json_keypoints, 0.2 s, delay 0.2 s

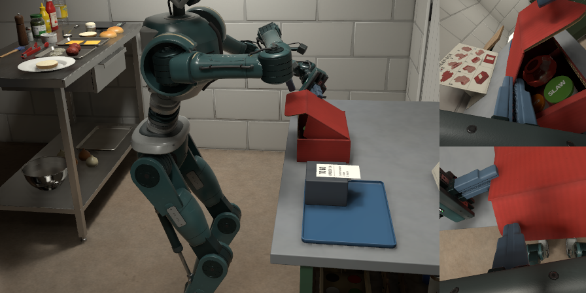R 380 62 179, 33 26 -91, 9 -97 -25, 0. L 470 101 132, 20 -97 -14, -53 1 -85, 3. Base. Camera 454 -1703 757, -17 90 -41, 99 16 -4
{"right": {"points": [340.3, 30.4, 287.6, 379.0, 71.4, 181.2, 380.7, 52.1, 176.3]}, "left": {"points": [445.6, 216.9, 148.8, 463.6, 100.6, 122.5, 476.0, 100.4, 142.1]}, "base": [0.0, 0.0, 0.000]}

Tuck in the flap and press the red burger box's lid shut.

{"right": {"points": [342.3, 12.4, 278.2, 380.4, 54.1, 171.9, 382.5, 34.8, 167.0]}, "left": {"points": [446.5, 216.6, 146.9, 465.0, 100.3, 122.0, 475.8, 100.1, 138.8]}, "base": [-0.1, 0.1, 0.000]}
